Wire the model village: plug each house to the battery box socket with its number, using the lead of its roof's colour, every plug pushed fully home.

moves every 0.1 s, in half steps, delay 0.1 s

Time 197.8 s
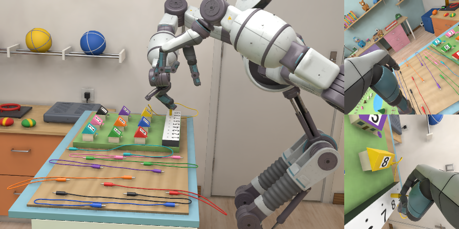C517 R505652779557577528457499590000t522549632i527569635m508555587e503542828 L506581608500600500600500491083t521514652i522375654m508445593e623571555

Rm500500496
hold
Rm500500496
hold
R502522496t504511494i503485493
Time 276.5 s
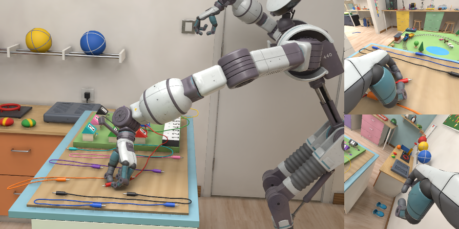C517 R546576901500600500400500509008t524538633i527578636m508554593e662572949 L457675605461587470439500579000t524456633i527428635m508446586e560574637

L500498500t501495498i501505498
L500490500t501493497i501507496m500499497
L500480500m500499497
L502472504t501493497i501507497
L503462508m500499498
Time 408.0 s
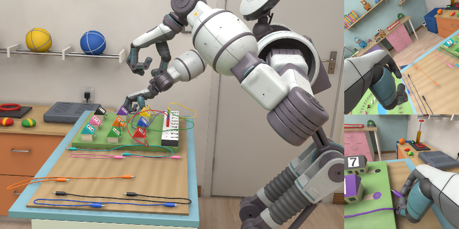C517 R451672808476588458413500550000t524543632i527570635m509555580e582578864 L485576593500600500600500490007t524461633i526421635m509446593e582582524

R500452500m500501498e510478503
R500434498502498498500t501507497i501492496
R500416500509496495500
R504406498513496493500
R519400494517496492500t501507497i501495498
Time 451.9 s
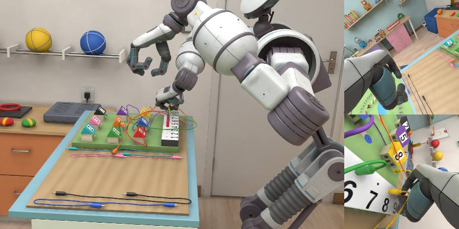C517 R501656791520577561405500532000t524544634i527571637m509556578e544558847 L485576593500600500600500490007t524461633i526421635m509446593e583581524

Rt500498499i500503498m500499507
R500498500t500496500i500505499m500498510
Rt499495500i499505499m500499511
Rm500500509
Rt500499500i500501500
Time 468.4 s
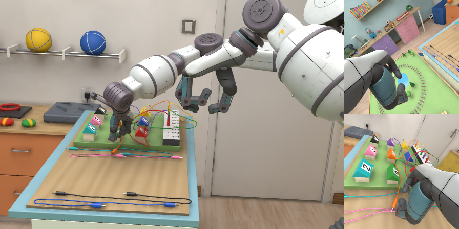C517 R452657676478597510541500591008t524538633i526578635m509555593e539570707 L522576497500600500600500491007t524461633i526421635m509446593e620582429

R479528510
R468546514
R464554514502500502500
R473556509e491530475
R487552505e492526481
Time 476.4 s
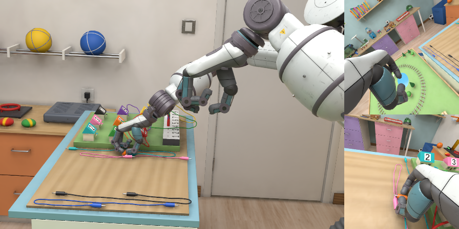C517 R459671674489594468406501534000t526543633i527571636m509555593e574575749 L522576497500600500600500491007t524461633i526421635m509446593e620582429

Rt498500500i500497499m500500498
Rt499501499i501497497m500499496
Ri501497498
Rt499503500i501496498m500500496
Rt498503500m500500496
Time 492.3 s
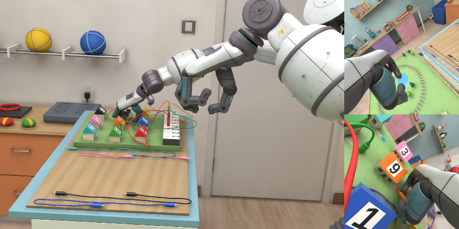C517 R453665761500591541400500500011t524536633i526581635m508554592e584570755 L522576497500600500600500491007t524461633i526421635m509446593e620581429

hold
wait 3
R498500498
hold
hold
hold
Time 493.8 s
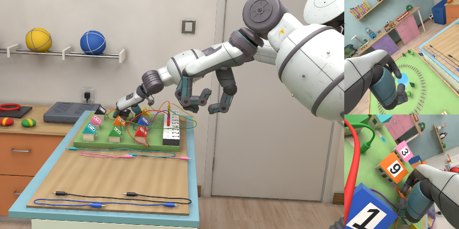C517 R453665761500591541400500500004t524541633i527576636m508554592e584570755 L522576497500600500600500491007t524461633i526421635m509446593e620581429

Rt501502499i501494498m500499496
Rt500501501i500500501m500500501
Rt500503501i500499501
Rt499503501i500497501
Rt500504500
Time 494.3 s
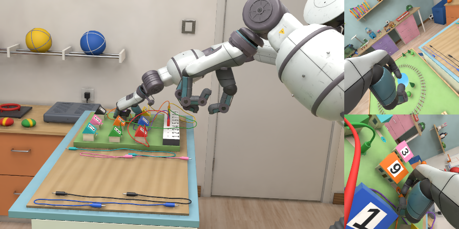C517 R453665761500591541400500500001t524542633i527573635m509554593e584570755 L522576497500600500600500491007t524461633i526421635m509446593e620581429

Rt500505500i501495500
Rt500501499i500499499
Rt501502498i501498498m500500498
Rt501503497i501497497m500499496
Rt501503498
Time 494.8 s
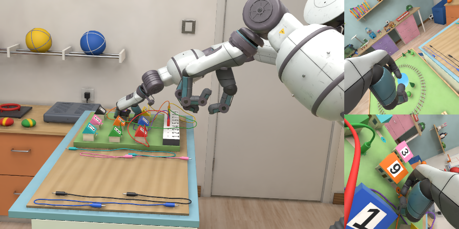C517 R453665761500591541400500500000t524544633i527570635m509554592e584570755 L522576497500600500600500491007t524461633i526421635m509446593e620581429

Rt500503499i500497499m500500496
Rm500500496
Rm500500496
Rm500500496
hold
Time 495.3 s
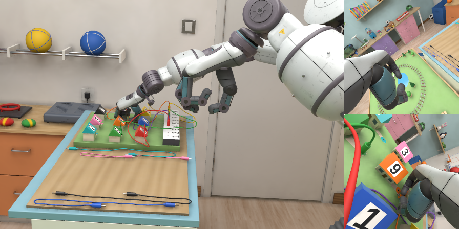C517 R453665760500591541400500500000t524545632i527570635m509554585e584570755 L522576497500600500600500491007t524461633i526421635m509446593e620581429

R500502498496502500500e502496500
R503500494488502501500t501502500m500501498e504494502
R505500491478502499500
R508502487470502500500t501502500
R508504485466502500500t500502500i500498500
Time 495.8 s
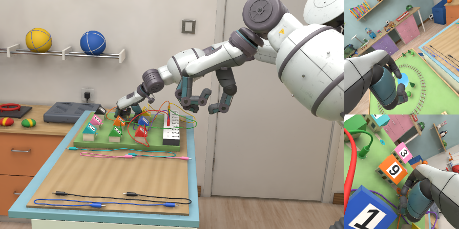C517 R454665759501595532400500501000t524546632i528568634m509555582e585569756 L522576497500600500600500491007t524461633i526421635m509446593e620581429

R508500485466502502500
R508500485466502502500t500502499i500498500
R508504483468502500500t500503499i500498499m500501498
R508504487470502500500
R505504489476502501500m500501498e507512505
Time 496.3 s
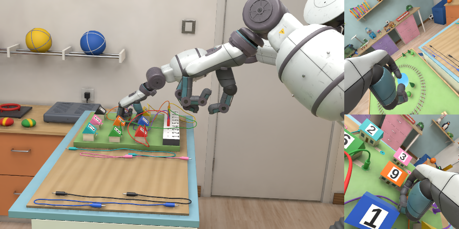C517 R456666753500600503400500503000t524548632i528566634m509555581e589573758 L522576497500600500600500491007t524461633i526421635m509446593e620581429

R505504495484502500500i500498500m500500498e506506503
hold
R500500498t500500501i500500501m500500501
Rm500499504
R500500500t500501500i500499500
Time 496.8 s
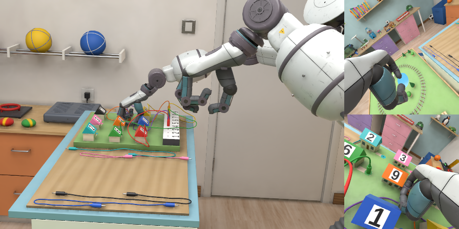C517 R456666751500600494400500504000t524548633i528566635m509556579e590574759 L522576497500600500600500491007t524461633i526421635m509446593e620581429

R500490502502500500500t500499500i500501500m500499504
R500476500506500501500t500494500i499507500m500500506
R500468500518498500500t500490500i498512500m500500505
R500470500530496500500t500490500i498512500
R499476506536496498500m500500503
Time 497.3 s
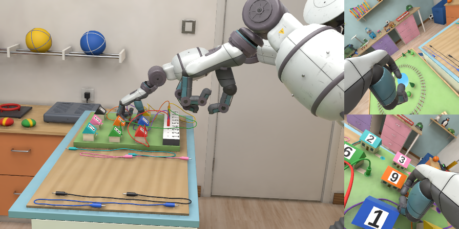C517 R456662752500600502400500503003t524542633i527575635m509554587e590570759 L522576497500600500600500491007t524461633i526421635m509446593e620581429

R497482510538496498500m500500505e485472492
R494490515540496499500e483476490
R494494517540496499500m500500503e483486490
R495498522536496500500e487494492
R495496524530498501500e487492492
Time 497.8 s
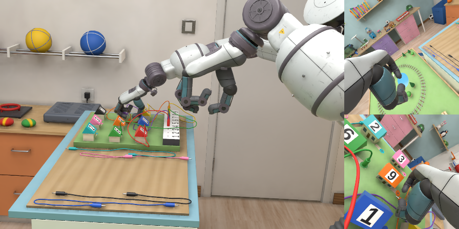C517 R455658757500594535400500500010t524537633i526580635m509554593e587566757 L522576497500600500600500491007t524461633i526421635m509446593e620581429

R496498518520498500500e493498495
Re496500498
hold
hold
hold
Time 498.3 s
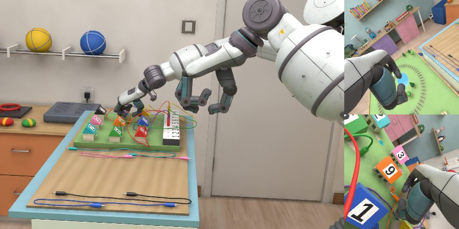C517 R455658760499589545400500498010t524537633i526580635m509554593e586565756 L522576497500600500600500491007t524461633i526421635m509446593e620581429

hold
hold
R502502502
hold
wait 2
R500510504500498500500
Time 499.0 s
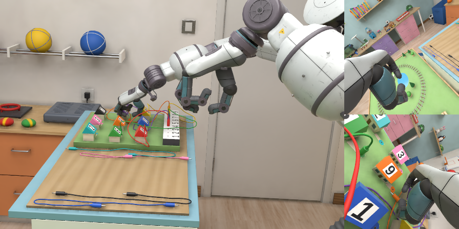C517 R455658760499589545400500498010t524537633i526580635m509554593e586565756 L522576497500600500600500491007t524461633i526421635m509446593e620581429

R499522508498494500500t500502499i500498499m500500499
R499532510498492500500t500501500i500499500m500500501
R497532508498492500500t500501500i500499500m500500499
R498528504t500503499i500497499m500500497
R500520502m500499496
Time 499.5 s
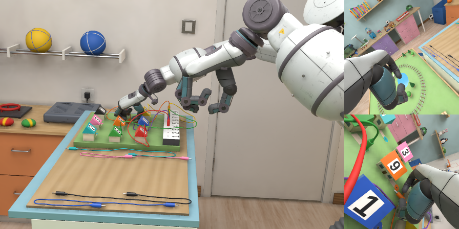C517 R454665762497590544400500493008t524538633i526578635m509554592e585568756 L522576497500600500600500491007t524461633i526421635m509446593e620581429

R500510498t500499501i500500501m500500501
hold
R500500500t500498501
Rt500501500i500498500
Rt500505500i501495500
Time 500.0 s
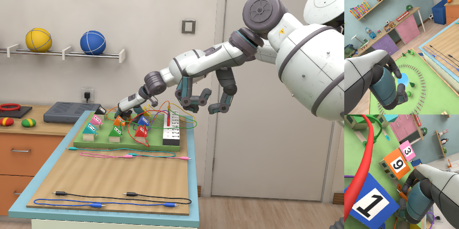C517 R454666762497590544400500493008t524538633i526578636m509554592e585569756 L522576497500600500600500491007t524461633i526421635m509446593e620581429

Rt500505500i501495500
Rt500504500i501495500
Rt500503500i500495500
Rt500498500i500499500
Rt500500499i500498499m500500499
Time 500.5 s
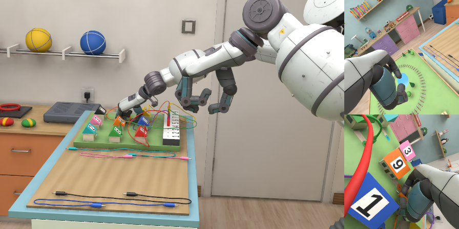C517 R454666762497590544400500493000t524542634i527572636m509554592e585569756 L522576497500600500600500491007t524461633i526421635m509446593e620581429

Rt501503498i501497498m500499496
hold
Rt501505498i501496498m500500496
Rm500500496
Rm500500496
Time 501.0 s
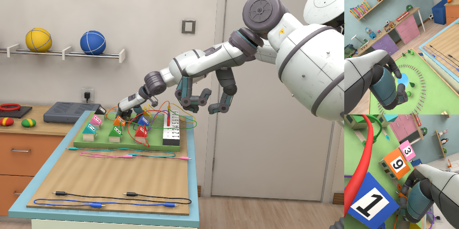C517 R454666762497590544400500493000t524543633i528570635m509554587e585569756 L522576497500600500600500491007t524461633i526421635m509446593e620581429

Ri500497499m500500496
Rm500500496
Rm500500496
hold
Rm500501497
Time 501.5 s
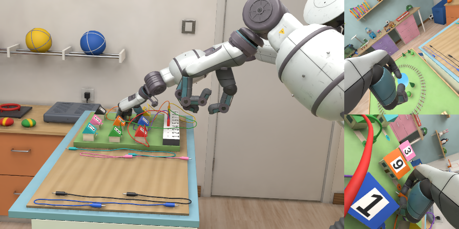C517 R454666762497590544400500493000t524543633i527570635m509554581e585569756 L522576497500600500600500491007t524461633i526421635m509446593e620581429

hold
hold
R498494498498500500500
R498488496494500499500
R499488490484500500500
R502490486476500499500e504490502
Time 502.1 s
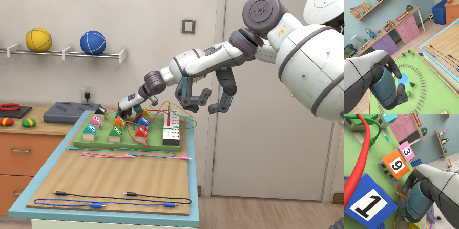C517 R454664761497591542400500493000t524543633i527570635m509555579e586568757 L522576497500600500600500491007t524461633i526421635m509446593e620581429

R502494484468500498500
R498496482462500498500
R501504478460500497500
R498504480460500497500
R500504484462500498500
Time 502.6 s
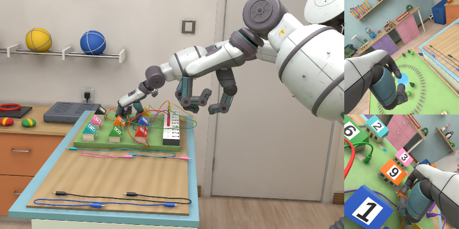C517 R454664755499599513400500493000t524543633i527570635m509555579e587570757 L522576497500600500600500491007t524461633i526421635m509446593e621581429

R499508488464500498500
R501510492470502499500
R500510496476502497500
R500508498486500498500
Rt500503499m500501500
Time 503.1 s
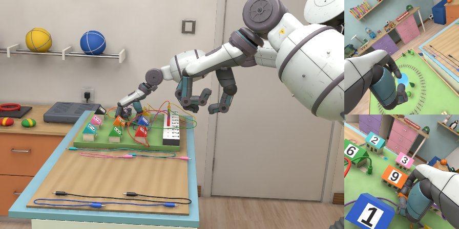C517 R454666752501599487400500493000t524543633i527570635m509555579e587577757 L522576497500600500600500491007t524461633i526421635m509446593e621581429

Rt500501500i500499500
Rt500499500i500501500m500499500
R500500500m500499500
Rt500499500i500501500
Rt500498500i500502500
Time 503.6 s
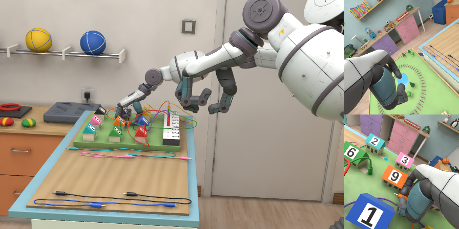C517 R455666752501599486400500493000t524542633i527571635m509554579e587578757 L522576497500600500600500491007t524461633i526421635m509446593e621581429

Rt500496500i499504500
Rt500494500i499508500m500500504
Rm500500507
Rm500499509
Rt500500501m500500508
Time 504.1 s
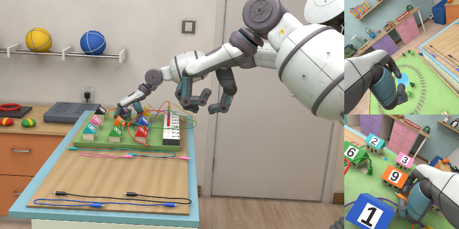C517 R454666752501599486400500493010t524537633i526579635m509554584e587578757 L522576497500600500600500491007t524461633i526421635m509446593e621581429

Rm500500506
Rm500501504
hold
hold
R502498502496514502500m500500501
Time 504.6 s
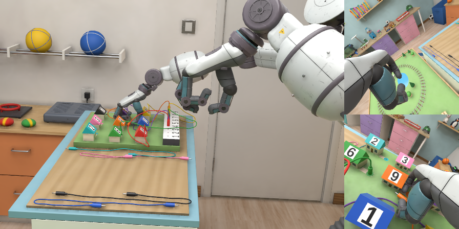C517 R454666752501599486400500493010t524537634i526580635m509554592e587578757 L522576497500600500600500491007t524461633i526421635m509446593e621581429

R506498503492528501500t500501500i500499500e515476510
R507498505490534501500t500502499i500498499m499500500
R508500503490532501500t500501500i500499500
R504500502494520501500t500501499i500499499
R502504500498508500500t501503499i501497499m501500497
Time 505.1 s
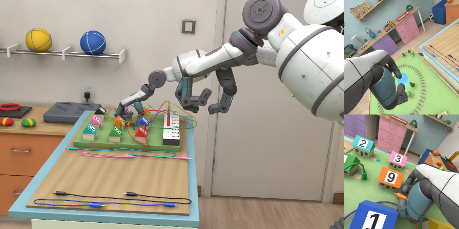C517 R456666752496598480401500516008t524538633i526579635m508554592e590573759 L522576497500600500600500491007t524461633i526421635m509446593e620581429

Rt501500500i500500501m501500501
Rt501500500i500499500m500500501
Rt500500501i500500501
Rt499504500i500496500
Ri500496500
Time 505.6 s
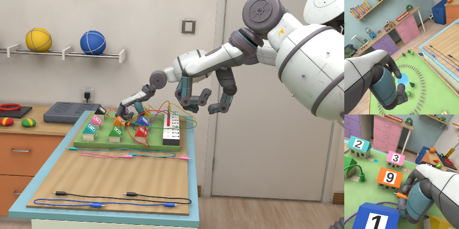C517 R456666752496598479402500517005t524540633i527577635m508554593e590573759 L522576497500600500600500491007t524461633i526421635m509446593e620581429

Rt500504500i501495500
Rt500503500i500495500
Rt500503500i500495500
Rt500499499i500499499
Rt501501498i501499498m500500497
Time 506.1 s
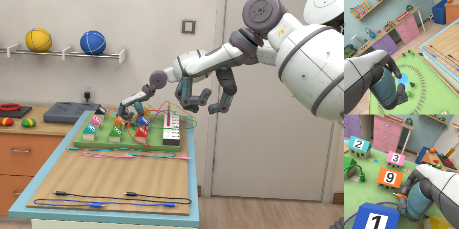C517 R456666752496598479402500517000t524543633i527571636m508554593e590573759 L522576497500600500600500491007t524461633i526421635m509446593e620581429

Rm500499496
Rt500503499i500497499
Rm501500496
Rm501500496
Rm500500496
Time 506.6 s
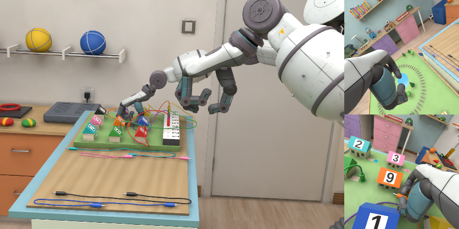C517 R456666752496598480401500517000t524543633i527571635m509554587e590573759 L522576497500600500600500491007t524461633i526421635m509446593e620581429

Rm500500496
R500498500t501505498i501495498
R500492500502498500500t501508497i501493497m500501497
R500484502510494497500m500501497
R500478504523488497500m500501497
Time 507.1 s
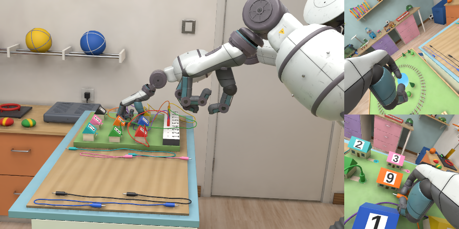C517 R456665752497598482401500516000t524543633i527571635m509555581e590572759 L522576497500600500600500491007t524461633i526421635m509446593e620581429

R498478504529488495500i501492496
R497482506527490497500m500501498e491472495
R497486506522492499500e489476495
R499490506520492498500e491478495
R497486508524492499500e491480495
